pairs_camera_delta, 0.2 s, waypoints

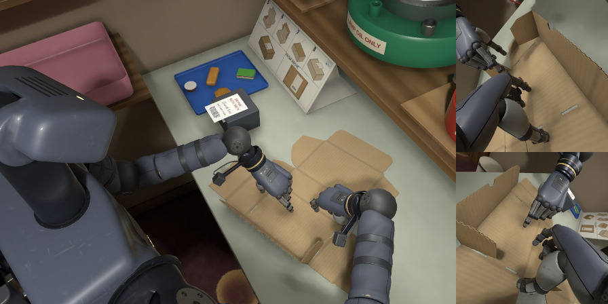R 258 169 1134, 16 53 83, -70 -54 48, 48, tips 15 4 124, 15 90 124, 6 43 75, -10 40 66, -21 39 60. L 133 130 1229, 23 50 84, -73 -48 48, 58, tips 15 3 124, 15 -96 125, 6 -44 74, -10 -40 66, -22 -39 60. Base. Camera 1064, -10 -62 -78

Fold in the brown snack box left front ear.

R: position x=-17 y=+23 z=+15 rotation rx=+0.7 ry=+2.1 rz=-1.8 thumb thumb_x=+0 thumb_y=+0 thumb_z=+0 index index_x=+0 index_y=+0 index_z=+0 middle middle_x=+0 middle_y=+0 middle_z=+0 ring ring_x=+0 ring_y=+0 ring_z=+0 little little_x=+1 little_y=+0 little_z=-1 | L: position x=+0 y=+13 z=+16 rotation rx=-0.7 ry=-0.5 rz=+0.7 grip=-15 thumb thumb_x=+6 thumb_y=-14 thumb_z=+1 index index_x=+2 index_y=+3 index_z=+2 middle middle_x=+0 middle_y=+0 middle_z=+0 ring ring_x=+0 ring_y=+0 ring_z=-1 little little_x=+0 little_y=+0 little_z=+0 | base forward=+0 left=+0 turn_left=+0.0
